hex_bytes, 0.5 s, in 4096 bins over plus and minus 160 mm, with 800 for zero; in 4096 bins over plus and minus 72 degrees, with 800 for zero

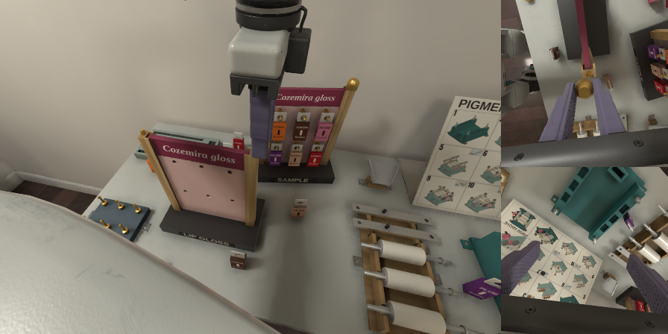R 630 227 85, -4 94 34, -95 7 -29, 128. L 18 237 257, 1 100 0, 22 0 97, 25. Base. Head 28 49. Camera 557, 0 75 66, 100 0 0

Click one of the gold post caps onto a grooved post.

8008008008008008000008A586E7EE800800800FFD800800800800800
